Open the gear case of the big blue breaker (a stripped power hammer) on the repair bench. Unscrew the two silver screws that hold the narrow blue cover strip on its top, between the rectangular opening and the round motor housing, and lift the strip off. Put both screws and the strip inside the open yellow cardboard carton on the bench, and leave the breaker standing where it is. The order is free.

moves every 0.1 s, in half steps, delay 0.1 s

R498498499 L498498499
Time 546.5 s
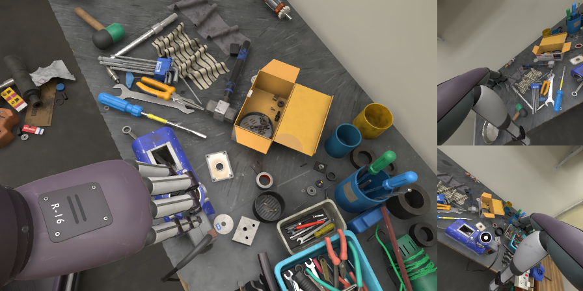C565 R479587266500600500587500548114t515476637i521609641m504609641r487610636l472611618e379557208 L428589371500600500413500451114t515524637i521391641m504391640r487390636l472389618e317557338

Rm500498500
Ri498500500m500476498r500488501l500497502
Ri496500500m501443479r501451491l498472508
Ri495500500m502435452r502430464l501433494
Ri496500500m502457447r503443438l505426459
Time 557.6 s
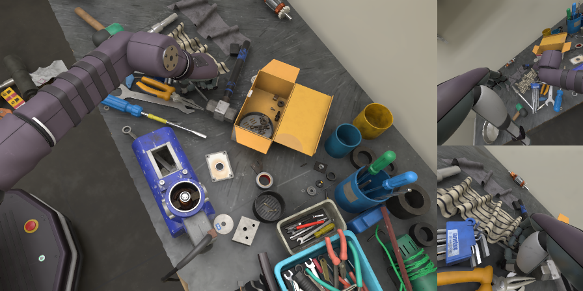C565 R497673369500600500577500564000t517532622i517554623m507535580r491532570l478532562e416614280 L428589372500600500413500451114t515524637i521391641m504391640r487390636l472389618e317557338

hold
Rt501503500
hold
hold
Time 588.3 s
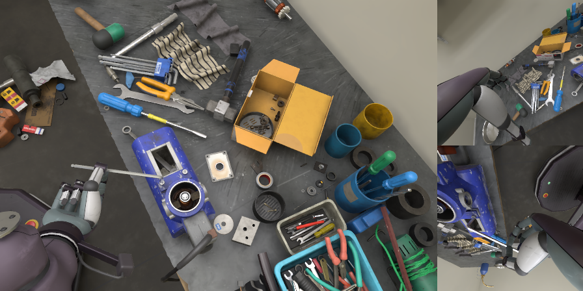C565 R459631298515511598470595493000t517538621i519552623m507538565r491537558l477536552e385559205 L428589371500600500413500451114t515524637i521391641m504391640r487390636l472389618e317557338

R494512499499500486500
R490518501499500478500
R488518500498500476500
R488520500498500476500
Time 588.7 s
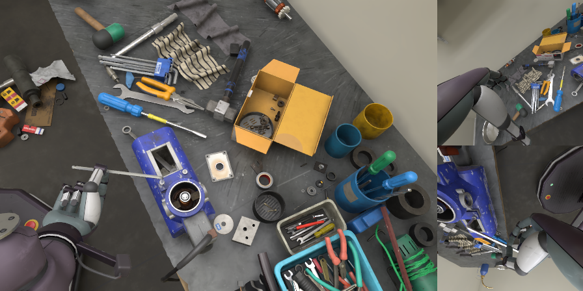C565 R458633298515510598477597493000t517538621i519552623m507538565r491537558l477536552e384559204 L428589371500600500413500451114t515524637i521391641m504391640r487390636l472389618e317557338

R489520498500500477500
R491514495500494484500
R494508490501490491500
R496502495498496499500
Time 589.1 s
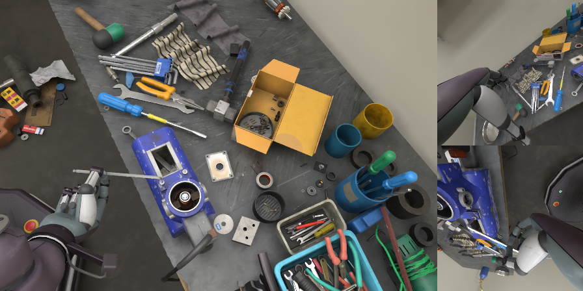C565 R457636298516509598488599493000t517538621i519552623m507538565r491537558l477536552e382558204 L428589372500600500413500451114t515524637i521391641m504391640r487390636l472389618e317557338

R496500502499506502500
R496500511501514503500
R495500513501516503500
R496500507501506503500
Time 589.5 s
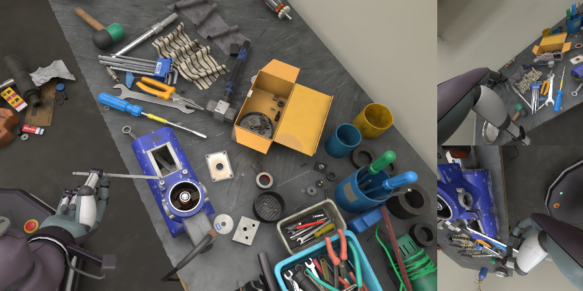C565 R457637298517509598489599493000t517538621i519552623m507538565r491537558l477536552e382558204 L428589371500600500413500451114t515524637i521391641m504391640r487390636l472389618e317557338

R497500498499496502500
R496500491501488503500
R497500489501488503500t504513494i501486490
R497500494501494503500
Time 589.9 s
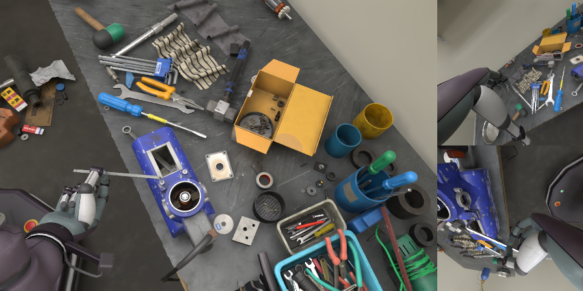C565 R457637298517509598488599493000t517538621i519552623m507538565r491537558l477536552e382558204 L428589371500600500413500451114t515524637i521391641m504391640r487390636l472389618e317557338

R497498501501502503500
hold
R496498502
R496498502499502502500
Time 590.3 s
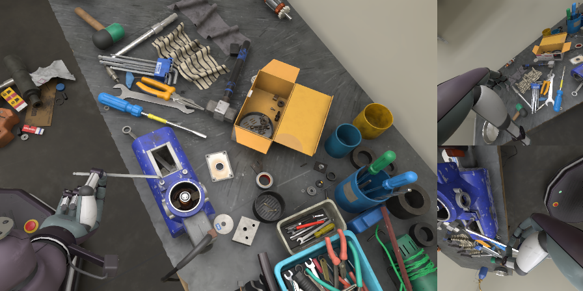C565 R457637298516509598487599493000t518538621i517551622m507538565r491537558l477536552e383559204 L428589372500600500413500451114t515524637i521391641m504391640r487390636l472389618e317557338

hold
hold
hold
hold
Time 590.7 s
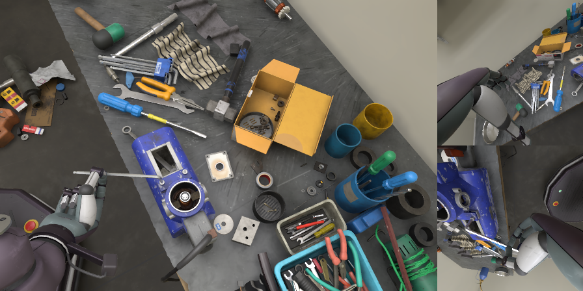C565 R457637298517509598487599493000t518538621i517551622m507538565r491537558l477536552e383559204 L428589371500600500413500451114t515524637i521391641m504391640r487390636l472389618e317557338

R498500487500488500500
R501500475500474500500
R504500465500464500500
R506498462500458500500
R509500461500458500500
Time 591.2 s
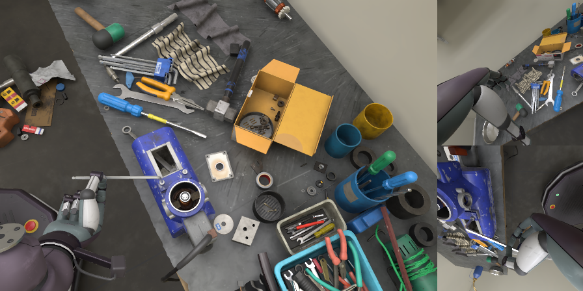C565 R457637295504509599488599491000t518538621i517551622m507538565r491537558l477536552e387560204 L428589372500600500413500451114t515524637i521391641m504391640r487390636l472389618e317557338

R511500458499458502500
R513500459499458502500e555530497
R515500458499458502500
R519500460502458501500
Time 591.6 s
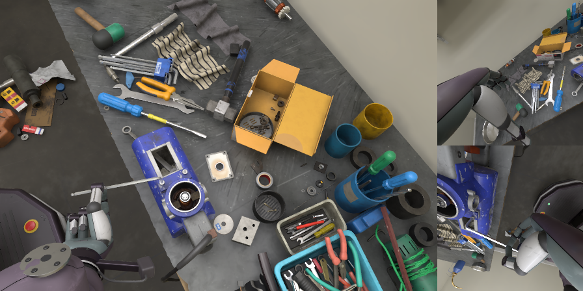C565 R457637290483510598490599489000t518538621i517551622m507538565r491537558l477536552e393563205 L428589372500600500413500451114t515524637i521391641m504391640r487390636l472389618e317557338

R520500463502458501500
R523500465500458500500
R523500469500460500500
R516500477500472500500
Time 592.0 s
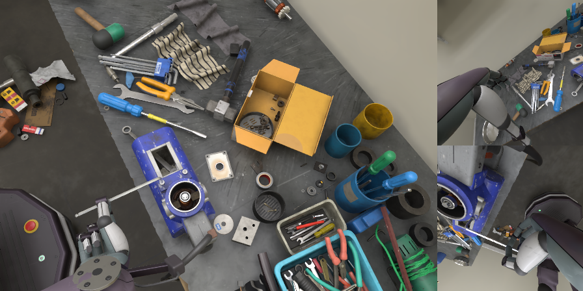C565 R459637283458509590493599486000t518538621i517551622m507538565r491537558l477536552e405570205 L428589371500600500413500451114t515524637i521391641m504391640r487390636l472389618e317557338

hold
R498500499500500500500
R492498505500510500500
R491498507i502487492
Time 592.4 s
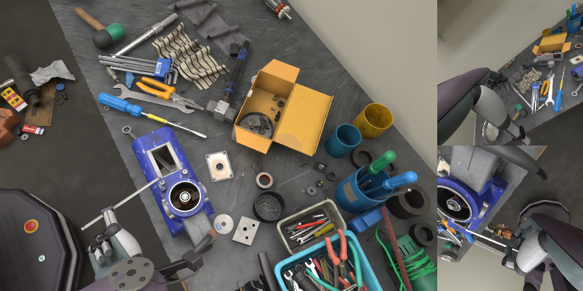C565 R461637281451509586494599486000t518538621i517551622m507538565r491537558l477536552e407572206 L428589371500600500413500451114t515524637i521391641m504391640r487390636l472389618e317557338

hold
hold
Rt501513494i494485488
hold
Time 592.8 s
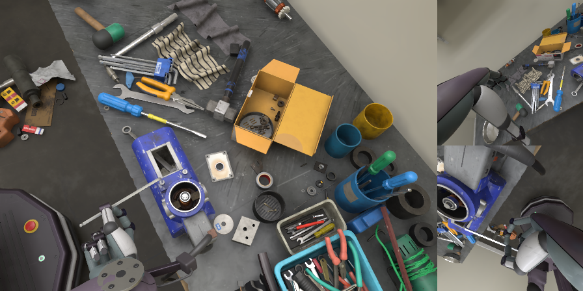C565 R460637282454509588493599486000t520538621i527551624m507538565r491537558l477536552e406571206 L428589371500600500413500451114t515524637i521391641m504391640r487390636l472389618e317557338

hold
R497498498507500488500t505513493i502487491
R496498500516500477500
R496498500522502467500
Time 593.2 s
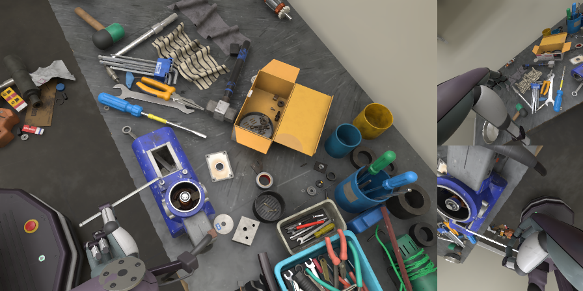C565 R460637282454509588496599488000t518537621i517551622m507538565r491537558l477536552e405570205 L428589372500600500413500451114t515524637i521391641m504391640r487390636l472389618e317557338

R496498500525504461500
R496496500525504461500
R495496501524504463500t502513494i502488492
R495496501518504469500
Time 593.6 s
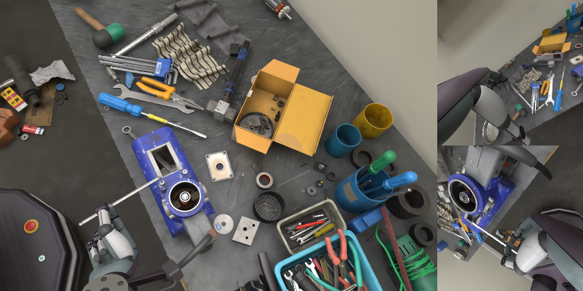C565 R460637282457505590516599502000t520537621i517551621m507538565r491537558l477536552e400568202 L428589371500600500413500451114t515524637i521391641m504391640r487390636l472389618e317557338

R494498503512506475500
R494498503508508482500
R492498505504508489500
R494496503502508492500
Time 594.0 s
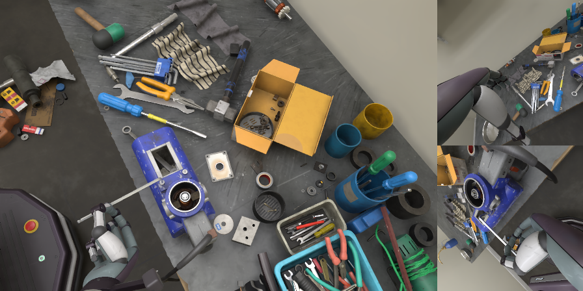C565 R459637283460504592529595508000t521538621i517551622m507538565r491537558l477536552e396566201 L428589371500600500413500451114t515524637i521391641m504391640r487390636l472389618e317557338

R495496504500506496500t499511495i502489493
R495496504499506497500t499508496i502492495m500499501
R495498504500506500500t498504498i501495497m500499502r500499502l500499501
Rt498501500i500498499m500499504r500498503l500498502
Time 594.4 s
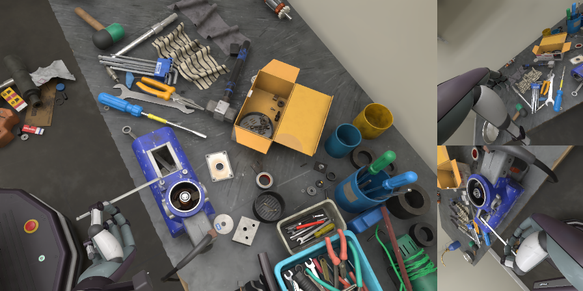C565 R459637284463505593532594508000t521538621i517551622m507537566r491537558l477536553e394565201 L428589371500600500413500451114t515524637i521391641m504391640r487390636l472389618e317557338

Rm499499505r500498504l500498504
Rm499499505r500498504
hold
Rt498501499m500499503r500499503l500499502
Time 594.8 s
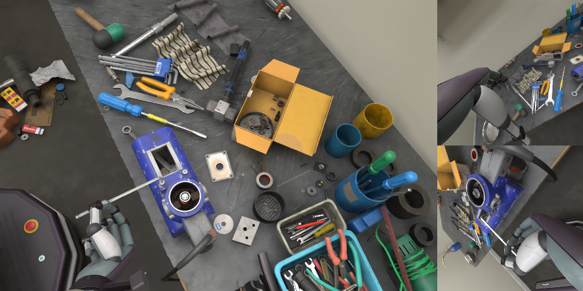C565 R459637284465505594532595507000t520538621i517552623m506536571r491534562l477533556e394565201 L428589371500600500413500451114t515524637i521391641m504391640r487390636l472389618e317557338

hold
hold
R500498500500498500500
R503500499500496500500
R505500499500494500500
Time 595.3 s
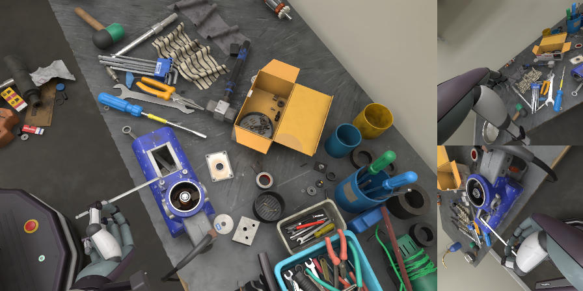C565 R459637284464505593532595507000t519537621i517552623m507535574r491533565l477532558e394565201 L428589371500600500413500451114t515524637i521391641m504391640r487390636l472389618e317557338

R506500497
R506498497500494500500t499503499i501496497
R504498498500494500500
R504498498500494500500t500505499i501495497m500501500r500500499
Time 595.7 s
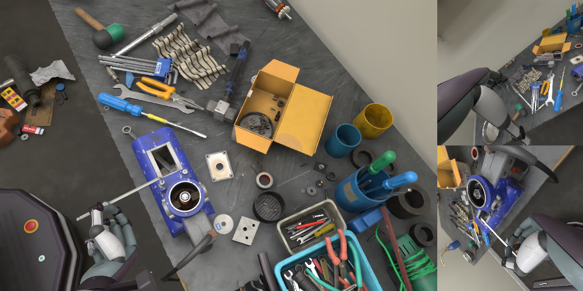C565 R460637284462505592531595508000t518537621i517552622m507535574r491533565l477532558e396566201 L428589371500600500413500451114t515524637i521391641m504391640r487390636l472389618e317557338

hold
R498498499t500506498i501493496m500501499r500501498l500501499
R496498502501502498500
R494498503501506498500t501507497i502492495m500500498l500501498
